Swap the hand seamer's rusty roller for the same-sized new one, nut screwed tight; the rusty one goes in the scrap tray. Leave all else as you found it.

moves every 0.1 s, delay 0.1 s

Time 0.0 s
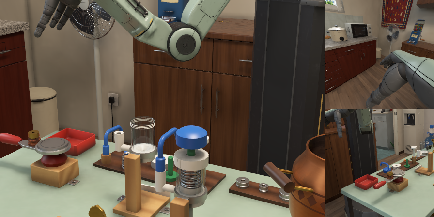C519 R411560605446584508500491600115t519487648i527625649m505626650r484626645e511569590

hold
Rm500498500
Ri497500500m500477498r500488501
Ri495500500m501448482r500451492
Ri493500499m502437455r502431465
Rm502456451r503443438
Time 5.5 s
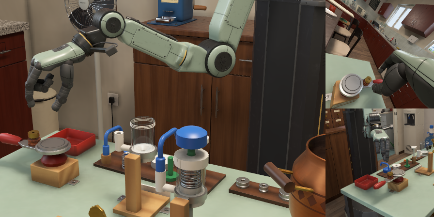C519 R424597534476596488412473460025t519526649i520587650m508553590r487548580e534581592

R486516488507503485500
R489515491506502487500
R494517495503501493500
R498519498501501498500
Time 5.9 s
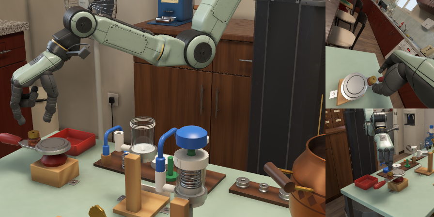C519 R419605529498600499408498462025t519526649i520587650m508553590r487548580e519572583

R500517500
R500512500
R500507500
hold
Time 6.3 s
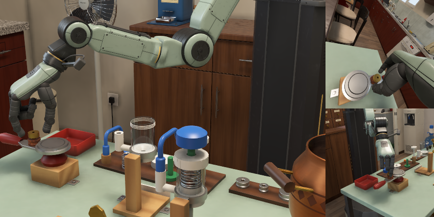C519 R418612529500600500407500463025t519526649i520587650m508553590r487548580e519572583

hold
hold
hold
R501502500
R501503500
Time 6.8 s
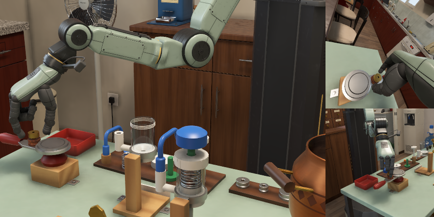C519 R418612529500600500407500463025t519526649i520587650m508553590r487548580e519572583

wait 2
Rt500502500i500499500
Rt500505500i500496500
Rt500505500i500496500
Rt500505500i500496500
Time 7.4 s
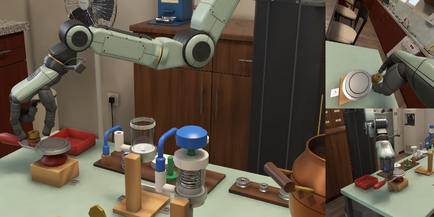C519 R418613529500600500407500463021t520529649i520585650m508552590r487548580e520572583

Rt500504500i500495500
Rt500504500
Rt500504500i501495500
Rt500504500i500499500
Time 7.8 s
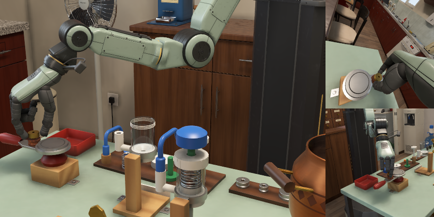C519 R418613529500600500407500463013t520534649i520580650m508552590r487548580e520572583

Rt500504500
Rt500506498i501492498m500500499
Rt502523492i504474492m500500497r500500497
Rt504538483i507460482m500499496r500500496
Rt505543479i509456478m500500496
Rm500500496r500500496
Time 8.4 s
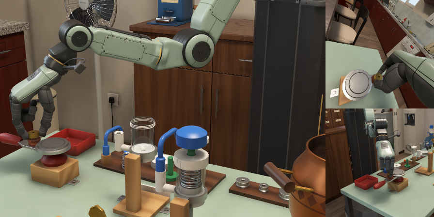C519 R418613529500600500407500463008t520538648i521577650m508552587r487548577e520572583

Ri508456478m500500496
Rm500500496r500500497
Rm500500496r500501497
R500500500500499500500
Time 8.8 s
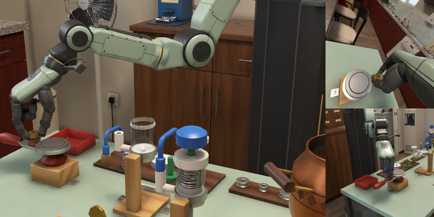C519 R418613529500600500407500463007t520539648i521578650m508552582r487548573e520572583

R500500500500494500500m500500496r500501497
R500499500500488500500
R500499500500486500500m500501498r500501497
R500500499500487500500
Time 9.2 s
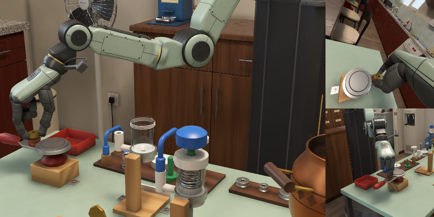C519 R418613529499600500411500455007t522539648i520578650m508552577r487550570e519572584

R500500499500492499500
Rt500541480m500501499r499501499
hold
hold
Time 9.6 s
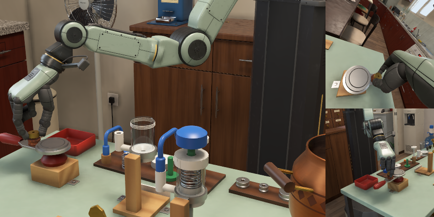C519 R418613530500600500417500445008t525539648i520578650m508554576r486551567e518571585

R501499499500493500500t498541480
R501499499500488500500
R501500498499491500500
hold
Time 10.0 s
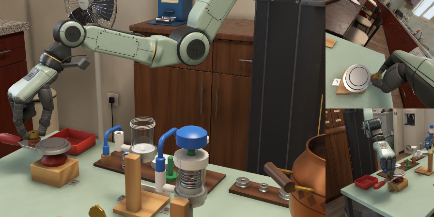C519 R418613530500600500421500438008t525539648i520578650m508554576r486551567e517571586

hold
hold
R501500499500500500500
Rt500541480i509455477
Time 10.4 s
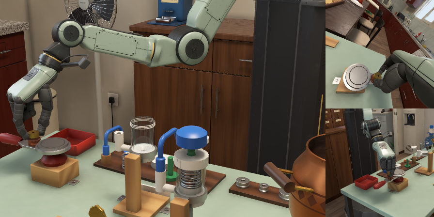C519 R418613530499600500423499436007t522539648i520578650m508554576r486551567e516571586

hold
hold
R500500500500500500500
hold
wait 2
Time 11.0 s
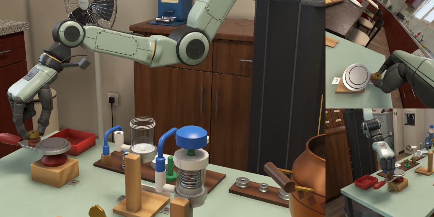C519 R418613530499600500422499437007t521540648i521577650m508554576r486551567e517571586

R500500500500500500500
Rt501540481
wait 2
Rt500533486i507463483
R501500498500499499500t500513496i503485496
R502499497500498499500t501500500i500501500
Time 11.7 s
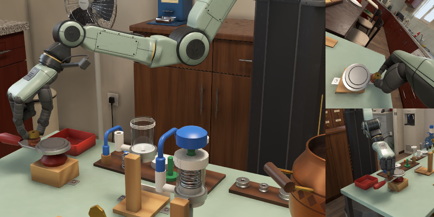C519 R417613530499600500422499437007t520539648i521577650m508554576r486551567e517571586

R502499497500498499500t501500500
Rt501500500
R502500498i500499500
Rt501499499i500501499
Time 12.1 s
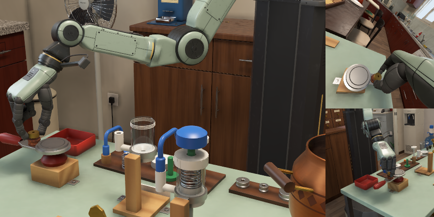C519 R418613529500600500423500436011t520537648i520580650m508554576r486551567e516571586

Rt500494499i499504499m500499503r500499503
R500500500t500492500i500505500m500499507r501498507
Rm500500507r501497508
Rt500498501i500500501m500500507r500498508
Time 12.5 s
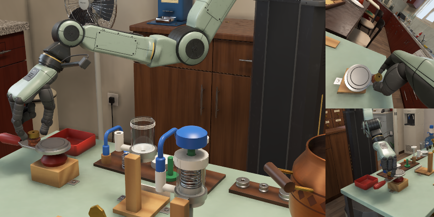C519 R418613529500600500423500436019t520530648i520585650m508553581r486549572e516571586

Ri500498500m500500503
Ri500497500m500500503r500500503
Rm500500503
Rr500500501
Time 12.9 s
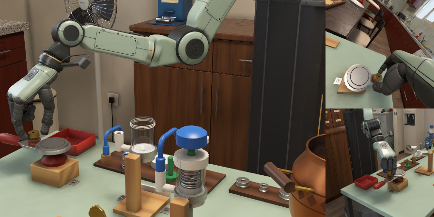C519 R418613529500600500423500436020t520529649i520584650m508553586r486548579e516571586

Rm500500502
R500499500m500500502
R500498499
hold
hold
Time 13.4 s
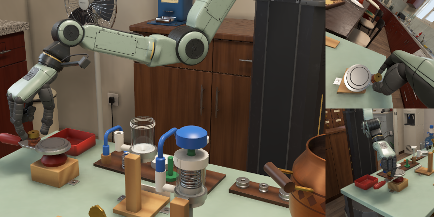C519 R418613529500600500423500436019t520529649i520583650m508553589r486548579e516571586

hold
Rt499503500i500496500
Rt499505500i500495500
Ri501494500
Rt500504500i500499500
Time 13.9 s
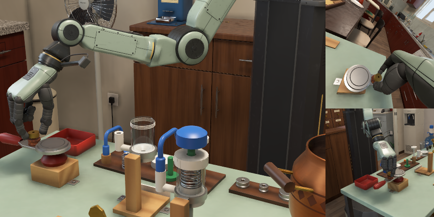C519 R418613529500600500423500436014t519533649i520580650m508553589r486548579e516571586

Rt500504500
Rt500504500
Rt500502499i500495499
Rt501507498i502489497m500500498r500501498
Rt501512496i502483495m500500496r500500496
Rt502514496i503483495
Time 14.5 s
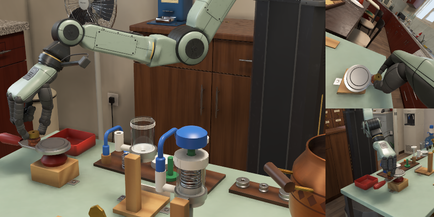C519 R418613529500600500423500436010t519536648i520579650m508553589r486548579e516571586

Rm500500496r500500497
Rm500500496r500500497
Rm500500496r500501497
Rm500500496r500501497
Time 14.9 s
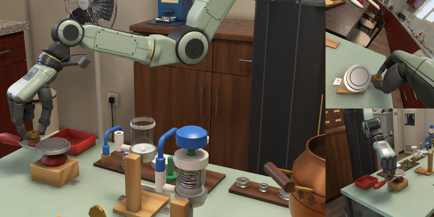C519 R418613529500600500423500436009t519537648i521578650m508553583r486548574e516571586

Rm500500496r500501497
hold
Rm500500497r500501497
hold
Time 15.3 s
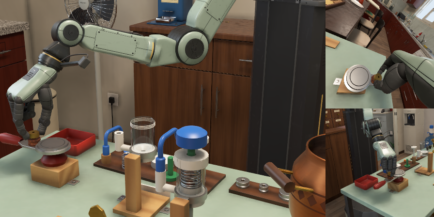C519 R418613529500600500423500436009t519537648i521578650m508553578r486550570e516571586

hold
Rm500501499r500501499
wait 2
Rt501510497i501491497m500499502r500499501
Rt500497500i500503500m500499503r500499503
Rt500495500i500505500m500499503r500499503
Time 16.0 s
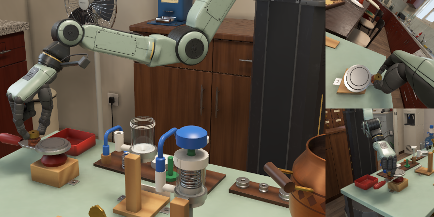C519 R418613529500600500423500436010t519537648i521578650m508554576r486551568e516571586

R500499500m500500503r500500503
Rt501498500i499502500m500500503r500500502
Rt502499500r500500502
Rt502501500i499499500m500500502r500499502
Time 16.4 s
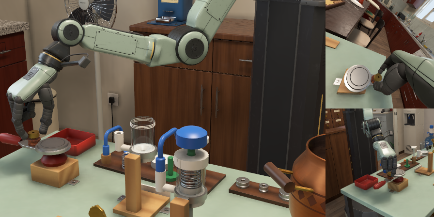C519 R418613529500600500423500436016t520532648i520583650m508553581r486550572e516571586

Rt501506499i500493499
Rt501514497i502485497r500500501
Rt501519496i503481496m500500501r500500501
Rt497517496i503482496
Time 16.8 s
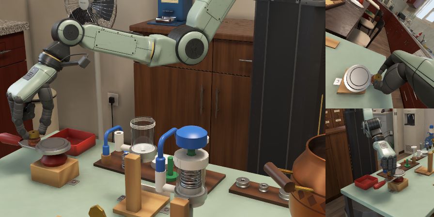C519 R418613529500600500423500436010t521537648i520578649m508553582r486549574e516571586

Ri503482495m500500501r500500501
Rt497518495i504482494
Rt496519495i505481494m500500501
Rt496520495i506481494
Rt496521495i505480494
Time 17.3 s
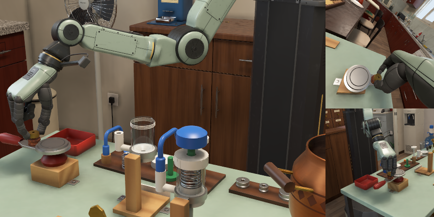C519 R418613529500600500423500436008t518537649i524577650m509553584r486550575e516571586

Rt496522495i503480494
Rt497523495i501479494
Rt499522495i499481494
Rt490505499i503497500r500500501
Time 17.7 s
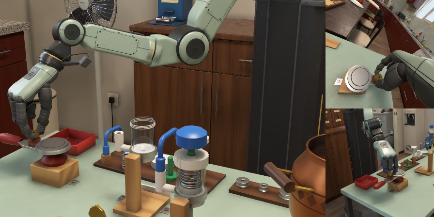C519 R419612529500600500423500436003t513540650i534572650m509553584r486550575e516571586

Rt488503498i504503500
Rt489502498i504504500
Rt499497499i500506500
Rt508492500i492508500
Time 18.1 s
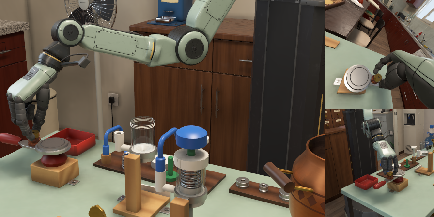C519 R418613529500600500423500436001t501542648i539572649m509553584r486550576e516571586

Rt516491500i485509500
Rt517493500i485506500
Rt512500499i491499500
Rt505510498i497490499
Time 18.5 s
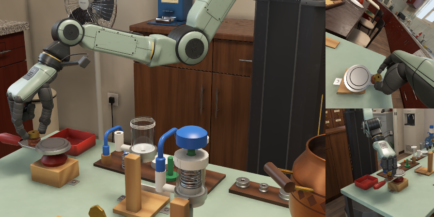C519 R418613529500600500423500436015t519533648i522582650m509553584r486550576e516571586

Rt502517496i502482496
Rt497518496i503481496
Ri503482495
Ri503482495
Rt497518495i504482494
Rt496519495i505481494
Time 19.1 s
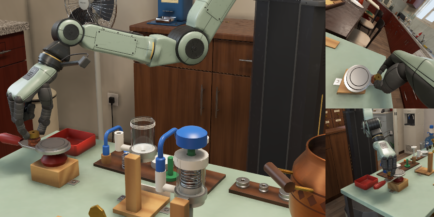C519 R418613529500600500423500436009t519537648i522578650m509553584r486550576e516571586

Rt496520495i505480494
Rt496522495i504480494
Rt497522496i503479494
Rt498523496
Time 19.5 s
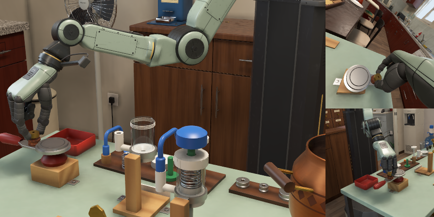C519 R418612529500600500423500436007t516538649i529576650m509553584r486550576e516571586

Rt490506499i504496500
Rt489504498i504500500
Rt489502498i505503500
Rt497499499i502504500
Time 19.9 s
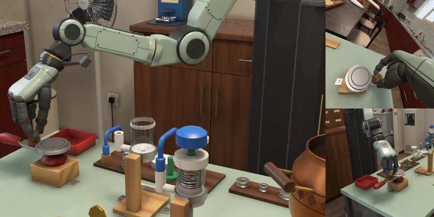C519 R419612529500600500423500436001t505542649i537570650m509553584r486550576e516571586

Rt505493500i495508500
Rt513491500i487509500
Rt517492500i483507500
Rt514497499i488502500
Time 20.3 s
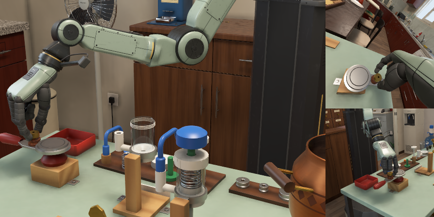C519 R418613529500600500423500436012t511535649i529580650m509553584r486550576e516571586

Rt508506498i495493499
Rt503515497i500485497
Rt501519496i502482496
Rt497517495i503482495
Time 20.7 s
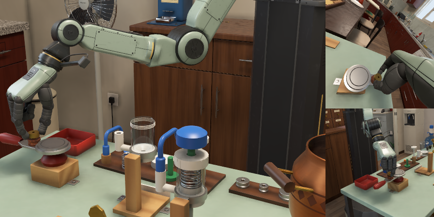C519 R418613529500600500423500436010t521536648i521578650m509553584r486550576e516571586

Rt497517495
Rt497517495i504481494
Rt497518495i505481494
Rt496520495i506481494
Rt496521495i505480494
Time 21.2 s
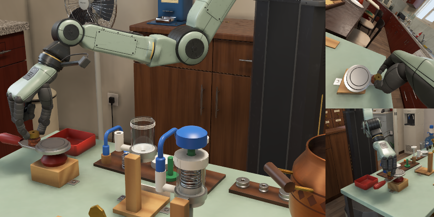C519 R418613529500600500423500436008t518538648i523578650m509553584r486550576e516571586

Rt497522495i504479494
Rt497523496i501479494
Ri498481495
Rt490505498i503498500
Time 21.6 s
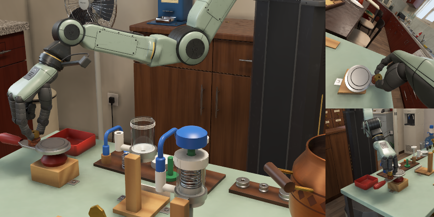C519 R419612529500600500423500436004t513539650i534572650m509553584r486550576e516571586

Rt488503498i505502500
Rt490502498i505504500
Rt500496499i499506500
Rt510491500i490509500
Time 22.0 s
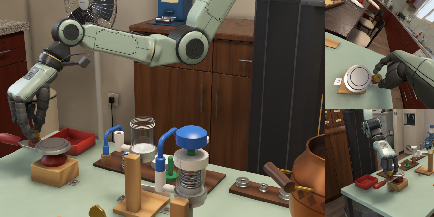C519 R418613529500600500423500436001t501542648i539572650m509553584r486550576e516571586

Rt517491500i484508500
Rt516494500i485505500
Rt510502499i492497499
Rt504512498i499488498
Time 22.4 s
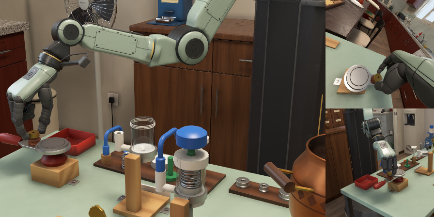C519 R418613529500600500423500436015t517533648i523582650m509553584r486550576e516571586

Rt502518496i502482496
Rt498517495i503482495
Rt497517495i503482495
Rt497517495i504482495
Rt497518495i505481494
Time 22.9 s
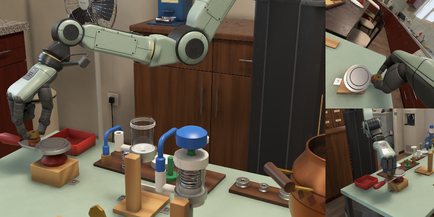C519 R418613529500600500423500436009t519537648i521578650m509553584r486550576e516571586

Rt496519495i505481494
Rt496521495i505480494
Rt496522495i503480494
Rt497522496i501479494
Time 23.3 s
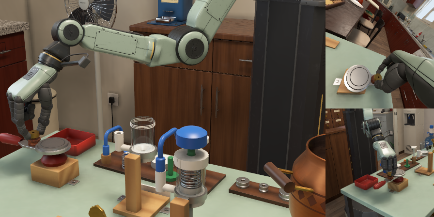C519 R418613529500600500423500436008t516538649i528577650m509553584r486550576e516571586

Rt499523496i499481495
Rt490506499i504497500
Rt489504498i505499500
Rt489503498i505503500
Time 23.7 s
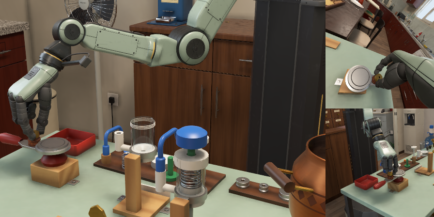C519 R419612529500600500423500436003t511540651i535570650m509553584r486550576e516571585

Rt498498499i501505500
Rt506493500i493508500
Rt515490500i486509500
Rt517492500i483506500
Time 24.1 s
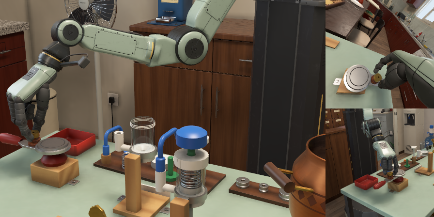C519 R418613529500600500423500436005t503540649i536576650m509553584r486550576e516571586

Rt512498499i489501499
Rt506508498i496491498
Rt503516496i502483497
Rt502519495i503481496
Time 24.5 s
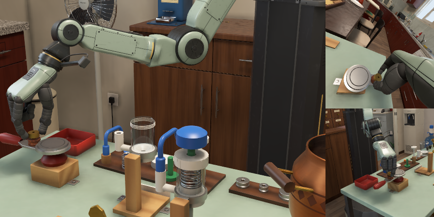C519 R418613529500600500423500436012t520535648i520580649m509553584r486550576e516571586

Rt498517495
Rt497517496i503482495
Rt497518495i504482494
Rt497519495i506481494
Rt496520495i506481494
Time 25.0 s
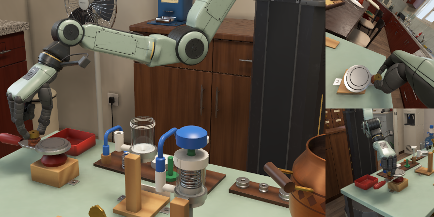C519 R418613529500600500423499436009t518537648i522578650m509553584r486550576e516571586

Rt496521495i504480494
Rt497522496i502479494
Rt498523496i500479494
Ri498481494
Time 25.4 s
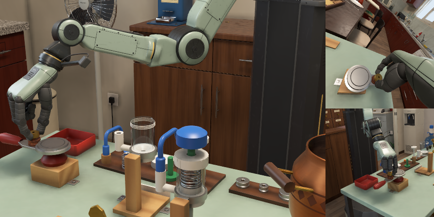C519 R419612529500600499423500436005t514539649i532574650m509553584r486550576e516571586

Rt489505498i504499500
Rt488502498i505504500
Rt491501498i504505500
Rt502495499i497507500
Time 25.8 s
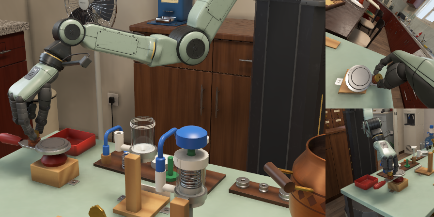C519 R419613529500600500423500436001t504542649i537571650m509553584r486550576e516571586

Rt512491500i489509500
Rt517491500i484508500
Rt515496500i487504500
Rt508504498i493495499
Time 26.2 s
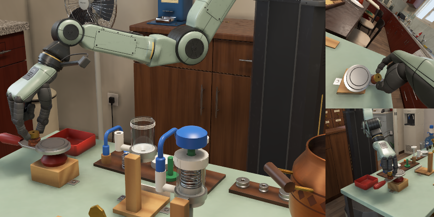C519 R418613529500600500423500436013t513535649i527581650m509553584r486550576e516571586

Rt503513497i499486498
Rt501518496i502481496
Rt497517496i503482496
Ri503482495
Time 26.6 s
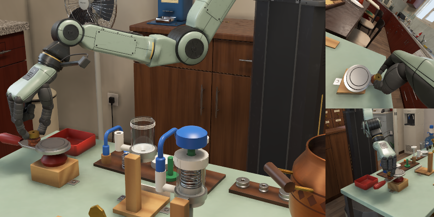C519 R418613529500600500423500436009t520537648i520578650m509553584r486550576e516571586

Rt497517495i504482494
Rt497519495i505481494
Rt497520495i506481494
Rt496521495i505481494
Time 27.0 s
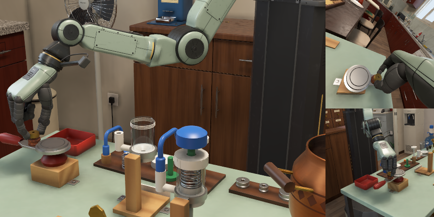C519 R418613529500600500423500436008t518537648i524577650m509553584r486550576e516571586

Rt496522495i503480494
Rt497522496i501479494
Rt499523495i500480494
Rt490506499i504497500
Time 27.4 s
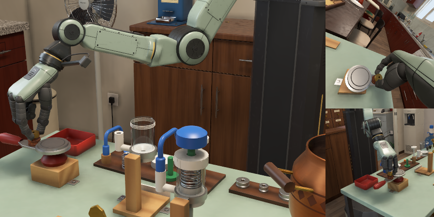C519 R419612529500600500423500436004t513539650i533573650m509553584r486550576e516571586

Rt488503498i505501500
Rt489502498i504504500
Rt499497499i500506500
Rt508492500i492508500
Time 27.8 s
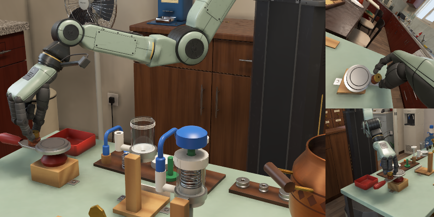C519 R418613529500600500423500436001t501542648i539573650m509553584r486550576e516571586

Rt516490500i485509500
Rt517493500i484506500
Rt511500499i490499500
Rt505510497i497489498
